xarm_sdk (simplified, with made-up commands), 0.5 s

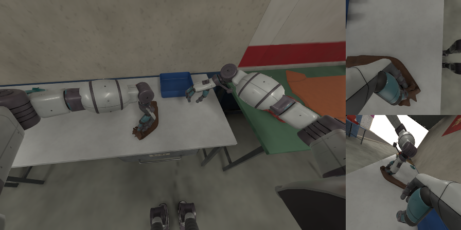R 667 -198 921, 2 25 -97, 10 96 25, 37, tips 22 29 153, 30 86 155, 6 87 154. L 527 156 844, -46 61 -64, -39 51 77, 4, tips 21 -46 152, 30 -70 155, 6 -71 153. Base. Head -6 54. Camera 157 -7 1484, 58 -6 -81, -10 -100 0
right.set_servo_cartesian([667.2, -197.7, 920.8, 165.2, -0.4, 174.0])
right.set_gripper_position(263)
right.move_thumb(21.8, 29.3, 153.0)
right.move_index(29.9, 86.2, 154.8)
right.move_middle(5.8, 86.8, 154.2)
left.set_servo_cartesian([526.7, 155.9, 843.7, 130.1, -0.2, -142.9])
left.set_gripper_position(27)
left.move_thumb(21.4, -46.4, 152.4)
left.move_index(30.2, -70.0, 154.7)
left.move_middle(6.0, -71.1, 153.3)
base.move(0.0, 0.0, 0.0)
head.move(-5.7, 54.5)

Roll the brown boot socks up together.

right.set_servo_cartesian([667.1, -197.6, 920.8, 165.2, -0.4, 174.0])
right.set_gripper_position(264)
right.move_thumb(21.8, 29.4, 153.0)
right.move_index(29.9, 86.6, 154.8)
left.set_servo_cartesian([529.2, 153.8, 848.6, 130.4, 0.1, -142.4])
left.set_gripper_position(209)
left.move_thumb(21.1, -33.6, 153.6)
left.move_index(29.8, -82.9, 154.2)
left.move_middle(5.6, -82.5, 154.9)
base.move(0.0, -0.1, 0.0)
head.move(-5.6, 54.4)
